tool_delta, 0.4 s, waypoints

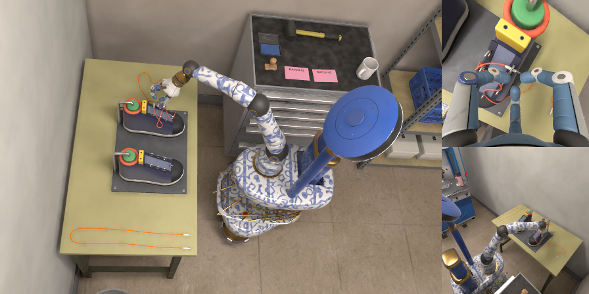R 7 1783 1087, -52 83 -18, -11 15 98, 19, tips 0 -18 133, 15 9 133, -15 9 132. Base. Camera 1962, 15 89 44, 99 -17 0

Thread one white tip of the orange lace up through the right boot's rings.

R500500500500500500493t500529489i500500500m500500500 B500500500
